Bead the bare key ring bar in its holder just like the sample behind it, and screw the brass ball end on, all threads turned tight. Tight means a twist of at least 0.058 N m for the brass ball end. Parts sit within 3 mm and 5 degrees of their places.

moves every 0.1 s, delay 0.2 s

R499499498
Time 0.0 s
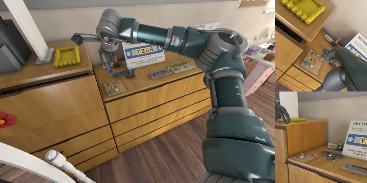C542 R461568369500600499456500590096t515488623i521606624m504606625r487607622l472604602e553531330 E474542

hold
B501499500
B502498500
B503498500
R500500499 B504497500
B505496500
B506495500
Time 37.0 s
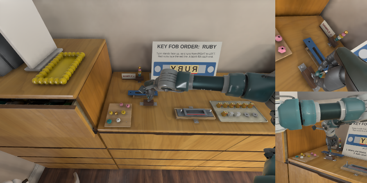C546 R511620358500600500460500592006t515531625i516561626m507544566r490541560l478541554e593550298 E500546

hold
R499501499
hold
hold
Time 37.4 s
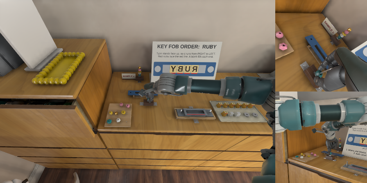C546 R511623358500600500460500592006t515531624i515561626m507544566r490541560l478541554e593552298 E500546

R499500499500501499500t501504499i501496499
Rt499500500i500499500
R498499499t500499500i500501500
R499496499t500498500i500502500
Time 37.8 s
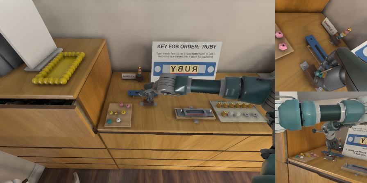C546 R511623358500600500461500592006t515531625i516561626m507544566r490541560l478541554e593552299 E500546

R499490499t500498500i499502500e502492498
R499483499t500497500i499503500e501489498
R498474498t500496500i499506500m500500502r500500502l500500502e502485497
R498465498i500505500m500501504r500500503
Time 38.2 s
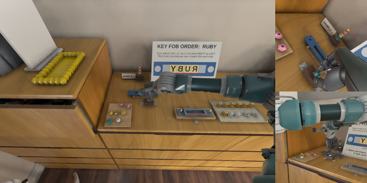C546 R511620358500600500461500592010t515529625i515563626m507544566r490541560l478541554e593550298 E500546

R495457497r500500503l500500503
R491456493m499501503r500500503
R478469484m499500502
R465488475m500500502r500500502l500500501
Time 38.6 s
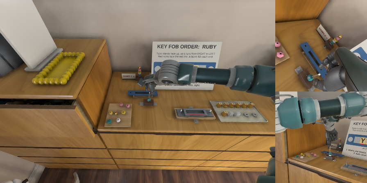C546 R510606357500600500461500592016t515526625i515569626m507545570r490541562l478541556e593544297 E500546

R457505470500501500500m500500502r500500502
R456512469m500500502l500499501e473500520
R457515468r500499501e471501520
R458515468
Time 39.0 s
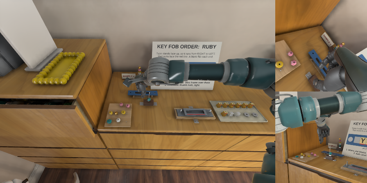C546 R498602348500600500462500592016t515525625i515569626m506544572r490541565l478541557e588540301 E500546

R458516468m500499501l501499501
R459516470
R462516473
R468516477l500500501
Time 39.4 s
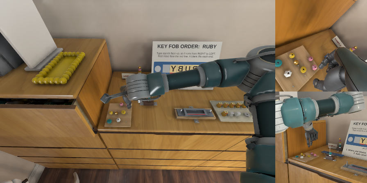C546 R481608336500600500462500592016t515525625i515569626m506544573r490540566l478540559e574541310 E500546

R479517484
R489518490
R497515496
R499511498
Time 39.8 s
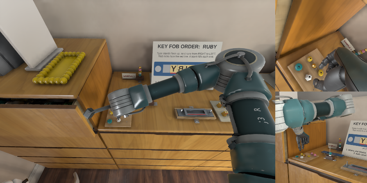C546 R471615328500600500462500592016t515525625i515569626m506543574r490540566l478539560e561545315 E500546

R499506499
hold
hold
hold
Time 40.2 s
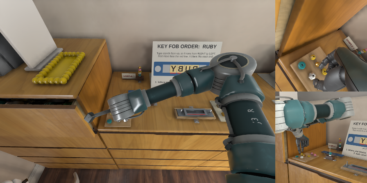C546 R470619327500600500462500592016t515525625i515569626m506543574r490540566l478539560e560548316 E500546

R499503500500507500500
R500508501500513500500
R499511501500517500500
R499511501500517500500
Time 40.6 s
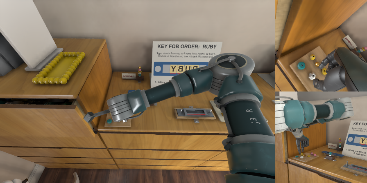C546 R470620328500600500467500595016t515525625i515569626m506543574r490540566l478539560e559549316 E500546

R499512500500511500500
R499514499
R500513498
R499511498
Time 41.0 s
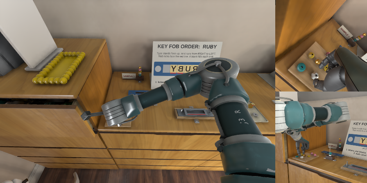C546 R471625328500600500485500599016t515525625i515569626m506543574r490540566l478539560e554554318 E500546

R499508499
R499505499
R499502499
hold
